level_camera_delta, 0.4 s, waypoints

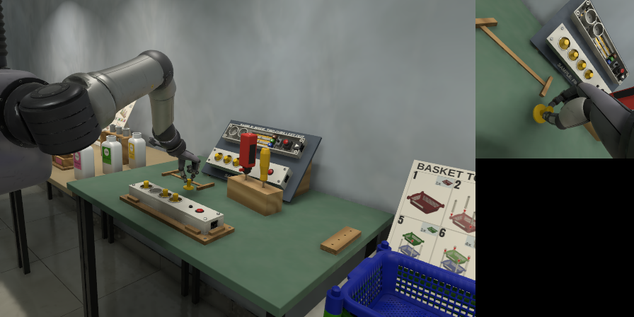R -147 378 1120, 1 100 0, 79 0 62, 2, tips 13 29 104, 14 52 105, 6 36 55, -8 34 50. Base. Camera 433, 1 26 97, 100 -5 0

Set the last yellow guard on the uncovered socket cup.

R444449426491500493498t501511496i501488496m500501498r500501497
